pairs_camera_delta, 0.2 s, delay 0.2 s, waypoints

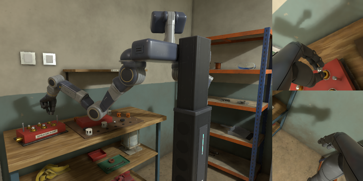R 531 94 1468, 0 99 13, -67 -10 74, 96, tips 15 -12 123, 21 106 124, 4 106 125, -13 107 122, -28 104 102. L -544 141 1017, 0 99 13, 83 7 -56, 8, tips 15 -35 124, 25 -57 126, 7 -59 125, -10 -42 58, -22 -41 53. Base. Camera 398, 0 -99 -13

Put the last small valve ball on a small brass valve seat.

R: position x=+0 y=+0 z=+0 rotation rx=+0.1 ry=+0.0 rz=+0.0 | L: position x=-13 y=+42 z=-6 rotation rx=-0.2 ry=-1.5 rz=+0.5 grip=-8 thumb thumb_x=+1 thumb_y=-8 thumb_z=-2 index index_x=-1 index_y=+5 index_z=-2 middle middle_x=+0 middle_y=+4 middle_z=-2 ring ring_x=+0 ring_y=+0 ring_z=+0 little little_x=+0 little_y=+0 little_z=+0 | base forward=+0 left=+0 turn_left=+0.0
